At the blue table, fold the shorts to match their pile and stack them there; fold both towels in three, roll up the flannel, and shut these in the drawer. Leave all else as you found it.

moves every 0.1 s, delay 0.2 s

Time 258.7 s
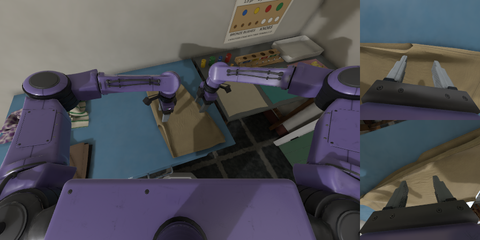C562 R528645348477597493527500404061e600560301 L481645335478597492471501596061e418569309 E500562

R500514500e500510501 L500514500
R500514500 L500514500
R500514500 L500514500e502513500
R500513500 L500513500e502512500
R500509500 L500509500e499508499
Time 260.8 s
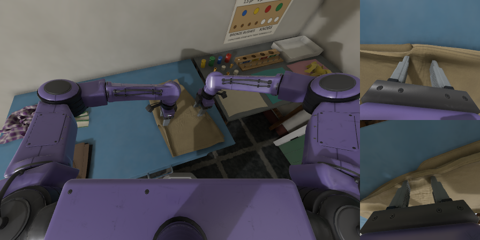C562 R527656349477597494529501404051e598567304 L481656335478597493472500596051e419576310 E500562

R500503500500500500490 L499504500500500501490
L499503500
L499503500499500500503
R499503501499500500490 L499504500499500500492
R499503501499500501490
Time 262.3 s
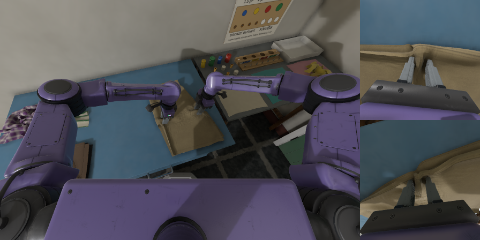C562 R527656349476597494529501404029e598567304 L481656335477597493472500596029e419576310 E500562

R500504501500500500494 L499504500499500500503
R500504501500500500503
R500504500500500500490 L500504500499500501490
R500504500499500500490 L500504500500500501490
hold
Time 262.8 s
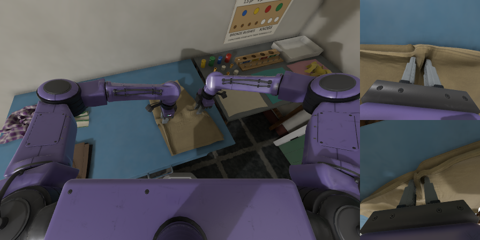C562 R527656349476597494529501404023e598567304 L481656335478597493472501596023e419576310 E500562

R500504501500500500503 L499504500499500500492
R500504500500500500494
hold
hold
hold
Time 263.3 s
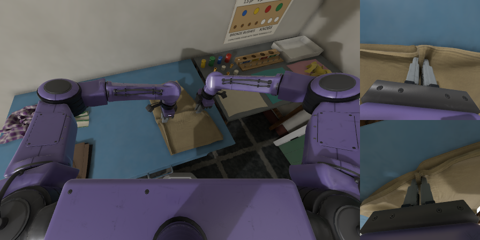C562 R527656349477597494529501404011e598567304 L481656335477597493472501596012e419576310 E500562

R500504500499500500495 L499504500500500500490
hold
L499504501500500500495
L499504501500500501495
L499504501499500501495
hold
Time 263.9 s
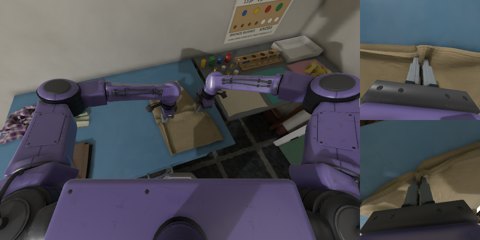C562 R527656349477597493529500404010e598567304 L481656334478597493472500596010e419576310 E500562

hold
hold
R500497501 L499498501
R501491501 L499492501
R501486501 L499486501
R501482500 L500482501
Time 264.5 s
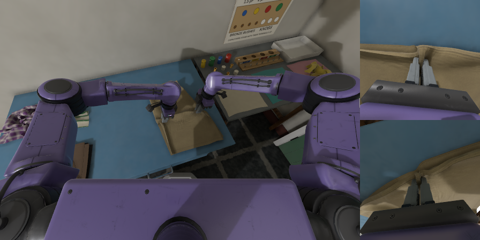C562 R527656349477597493529500404010e598566304 L481656334477597493472501596010e419576310 E500562

R500481499 L500481500
R500480500 L500481500e496490499
R500482501 L500481501e497493500
R501482501 L500481501
R501482500 L501481501
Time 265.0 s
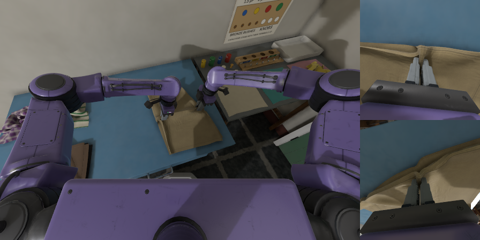C562 R527649348477597493529500404010e599562302 L481649335477597493472501596010e418571310 E500562

R501482500 L501483500
R501487500 L501488500
R500494500
hold
L499500500
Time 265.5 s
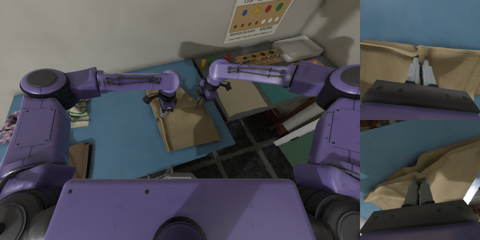C562 R528641349477597493529500404010e600559301 L481641335477597492472501596010e418567309 E500562

hold
hold
hold
R500491500e503499498 L500491499
R500482499 L500482499
R500474499 L500473499
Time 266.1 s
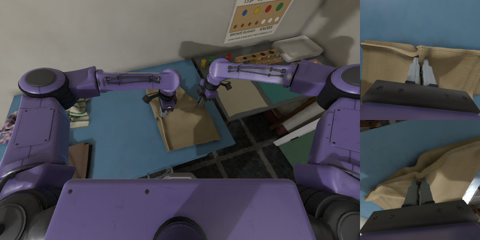C562 R528641349477597493529500404010e600558301 L481641335477597492472501596010e418567309 E500562

R500472498 L500472499
R500472499 L500472499e497485497
R500472500 L500473499e497487497
R500472500 L500472500
R500472499 L500472500
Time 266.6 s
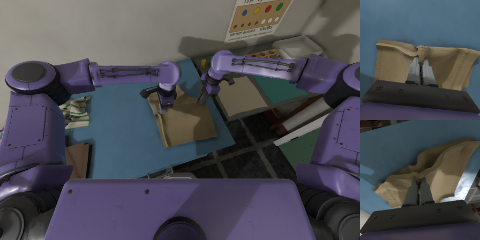C562 R528632348476597493529500404010e601555299 L481632335477597493472501596010e417561309 E500562

R500472499 L500472499
R500474499 L500474499
R500482500 L500481499
R500490500
hold
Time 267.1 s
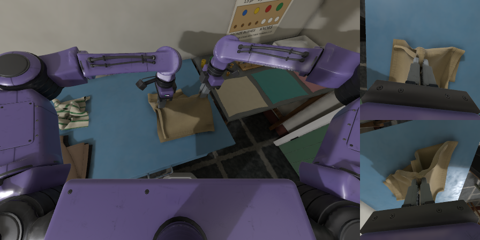C562 R528620348477597493529500404010e602549297 L481620334477597493472501596010e417554307 E500562

hold
hold
hold
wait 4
R500507499 L500506499e498507501
R500513498 L501513498
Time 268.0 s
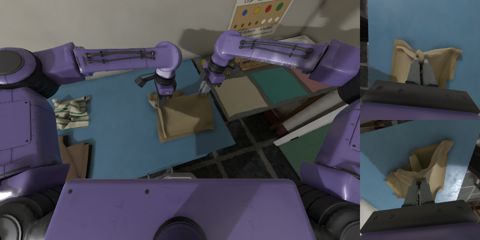C562 R528618348477597493529500404010e602548297 L481618334477597492472501596010e417552307 E500562

R500520498e503511502 L501519498
R501520498 L501520498
R501521498 L501520498
R501520497 L501520498
R500520497 L501520497
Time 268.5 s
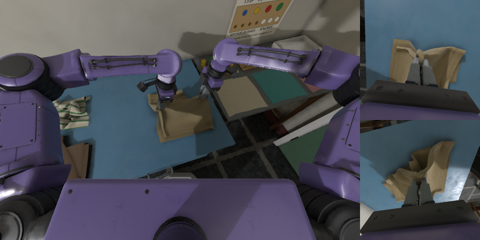C562 R528624348477597493529500404010e602551298 L481624334477597492472501596010e417556307 E500562

R500520497 L501520498e500514502
R501521498 L501520498e500515502
R501520498 L501521498
R501519497 L502519497
R501518495 L502519495
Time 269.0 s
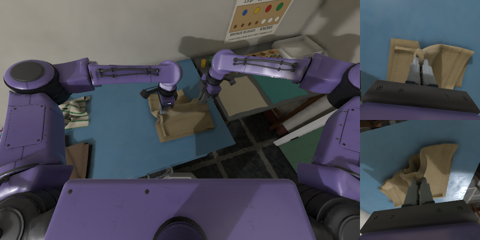C562 R528632347477597493529500404010e602554299 L482632333477597492472501596010e417561309 E500562

R501518494 L502517494
R502518494 L502518493
R502517494 L502517494
R502517494 L502518494e501512501
R502517494 L502517494e501513501
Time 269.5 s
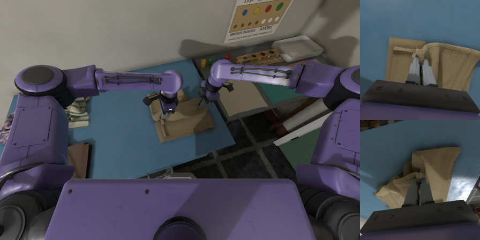C562 R529640345477597493529500404010e603557299 L482640331477597492472501596010e418565309 E500562

R502518494e503510500 L501517494e500513500
R502517494 L501517494
R502517494 L501518494
R502517494 L502518494
R502516495 L502516495
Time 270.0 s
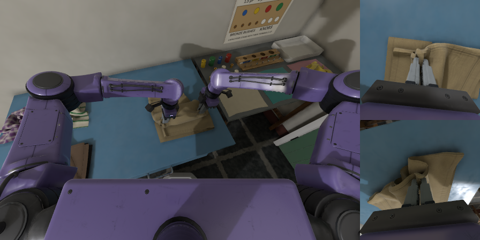C562 R529647342477597493529500404010e604561299 L483647329477597492472501596010e419570310 E500562

R501512496 L501512496
hold
hold
hold
hold
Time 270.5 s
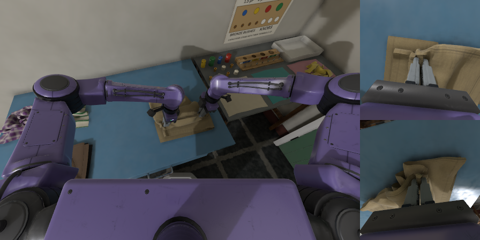C562 R530653341476597493529500404010e604563300 L484653327477597493472501596010e420572310 E500562

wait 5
R500499501500500500510 L499499501500500500510
R500498502500500500514 L499498502500500500514
R500496503 L498497503
R499496503500501500511 L498497503500500500512
R499495503 L498496503
R499493503 L499493503
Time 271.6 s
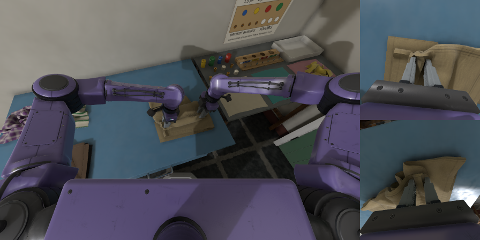C562 R530652341476597493529500404024e604563300 L484652327477597493472501596023e419572310 E500562

R498484505 L498484506e496495499
R497473508 L497473508
R497465510e500488498 L497465510
R495464512500499500507 L495464512500500499506
R487472521501500499500 L486472521501500497500
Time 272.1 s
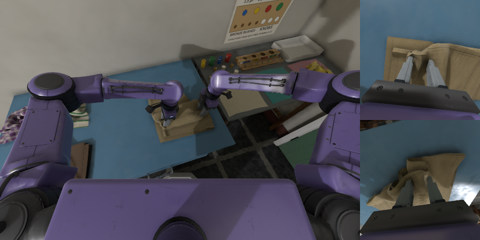C562 R529647343476597493528500404035e603560299 L483648329477597493472501596035e418570309 E500562

R477482532501500498506 L474483531502499494506e472500489
R469490541501500497500 L465491539503499491500
R465493544500500497506 L461494542503499490506
R466494544501500497500 L461494543503500490500
R467493543501500497506e445513518 L463493542503500491507e476509487
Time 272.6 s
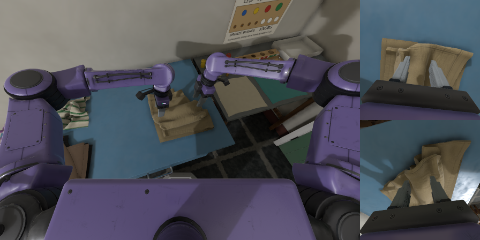C562 R523637353478597494528500404048e594557304 L476637339483598494471500596047e410566307 E500562

R468493543502500497500 L464492542504500491500e479511488
R469493541 L466493540504500491500
R477496529502500498500 L474496529
R488498515
L497499503501500499500
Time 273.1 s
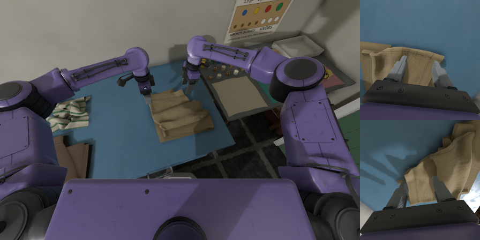C562 R509633371482598494529499404060e571562311 L460634357497600499471500596060e400570301 E500562

hold
hold
hold
hold
R499500501
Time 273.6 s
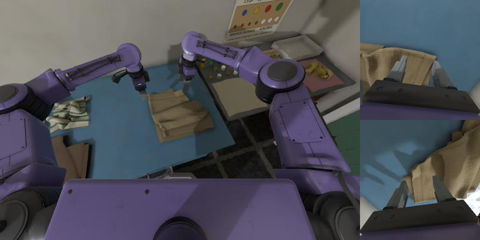C562 R506633375483598496529501404060e565563312 L457633361500600500471500596060e398570300 E500562

R500500501 L500500500
hold
hold
hold
R501500499500501500500 L501500500
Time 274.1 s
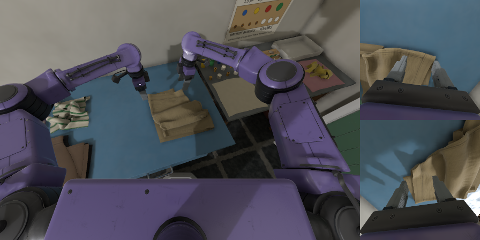C562 R506633375483599496529501404060e565563312 L457633361500600500471500596060e399570300 E500562

R503500498 L503500500 B501500502
R504500498 L504500499 B502500506
R505500497 L504500498500501500500 B503500510
R505500496500501500500 L505500497 B504500513
R507500494500502500500 L507500496500502500500 B505500515
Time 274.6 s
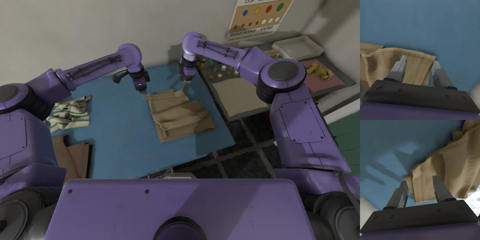C562 R507633375483599496528501404060e566563312 L457633361500600500471500596060e399570300 E500562

R512500492500503500500 L511500496500502500500 B506500518
R516500491499503500500 L514500496500503500500 B507500520
R519500490499503500500 L517500497500504500500 B508500522
R521500490499504500500 L520499497500504500500 B508500523
R523500489500504500500 L522500497500505500500 B508500524
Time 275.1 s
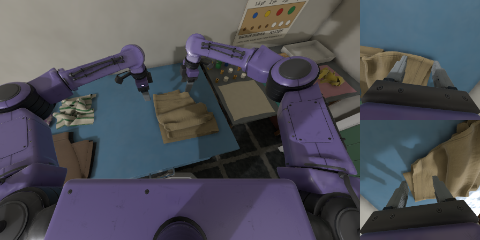C562 R511633372483599496525501403060e572561311 L461633359500600500474500597060e400570301 E500562

R525500487500505500500 L524499496500505500500e513502509 B509500525
R527499486500505500500 L525499495500505500500e514503508 B509500525
R527500486500505500500 L525500496500505500500e514502508 B509500525
R528500487500505500500 L525500496500505500500e516501508 B508500525
R527500486500505500500 L525500495500505500500e516501508 B508500524
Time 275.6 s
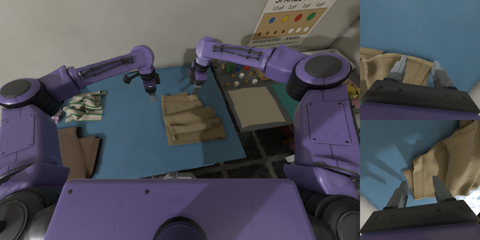C562 R520633368483598497519501402060e583557308 L470633358500600500481500598060e405570304 E500562

R527499486499505500500 L526500495500505500500 B507500522
R526500486499505500500e525498488 L525500496500505500500 B507500520
R525500487499505500500e524498487 L524500496500505500500 B506500518
R523500489500505500500e522499488 L522500497500505500500 B506500515
R520500490500505500500 L519500497500505500500 B505500512
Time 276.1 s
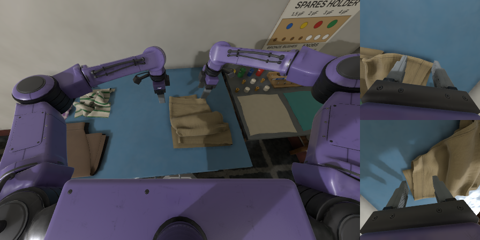C562 R532633362483598498511500401060e595554303 L481633356500600500488500599060e413570307 E500562

R518500491500504499500 L517500498500504499500 B504500509
R515500493500503500500 L515500499500503499500 B502500507
R512499495500502500500 L512500499500502500500
R509499496500502500500 L510499500500502500500
R508500497 L508499500500502500500
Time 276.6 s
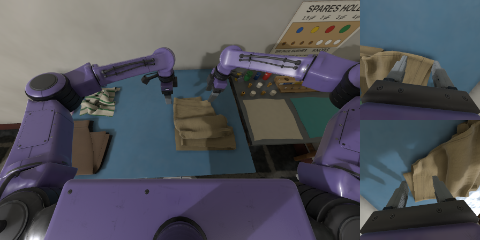C562 R541633357483599500505500400060e603553298 L489634355500600500495500600060e418570309 E500562

R507500498 L506500501
L503500500
hold
hold
hold
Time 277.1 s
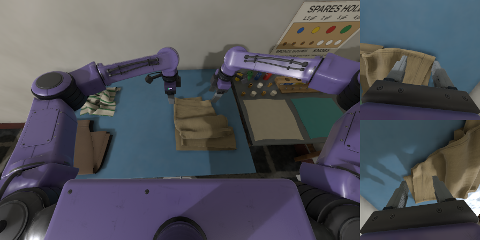C562 R544633356483598500503501400060e606553296 L492633355500600500497500600060e421570310 E500562

R492509506499500499507 L504508508498500498500
R484517513498500499514 L508517516496500496500
R478525518497500498500 L512525522495500495500
R476527521497500498506 L512527525495500494500
R476527519497500498500 L512527524495500494500
R478525517498500498500 L512525522495500494500
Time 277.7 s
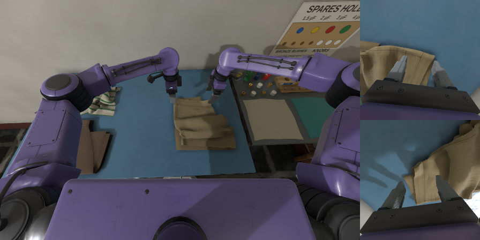C562 R540637360484599498503498400074e600555301 L494638359504600496497504600060e425574312 E500562

R484521512 L509520515
R492517507 L505516508e513514499
R498514502500500500500 L501513503
R500512500 L500512500
R500512500 L500512500
